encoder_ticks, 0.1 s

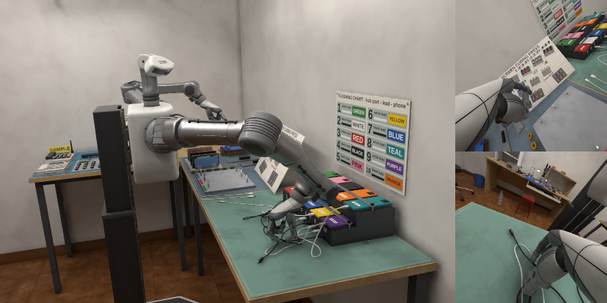R joints 78 75 -113 92 -62 81 37, 424 -418 24, -2 -14 -99, -96 27 -2, 7, tips 17 34 123, 18 67 124, 7 47 80, -11 44 71. L joints 103 130 -98 131 -79 54 -173, 379 406 283, 0 0 -100, -97 23 0, 0, tips 27 -86 102, 31 -119 131, 6 -43 70, -10 -41 63. Torso joints 710. Base. Camera -4 -1508 633, 22 95 -24, 97 -24 -5
2934,2904,767,3092,1339,2969,2467,7,17,34,123,18,67,124,7,47,80,-11,44,71,3220,3530,936,3540,1145,2662,84,0,27,-86,102,31,-119,131,6,-43,70,-10,-41,63,710,0,0,2048

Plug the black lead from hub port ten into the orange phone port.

2943,2864,771,3047,1366,2980,2465,7,17,34,123,18,67,123,7,47,80,-11,43,71,3220,3531,936,3540,1146,2663,83,0,27,-85,103,31,-119,131,6,-43,69,-10,-41,63,710,0,0,2048
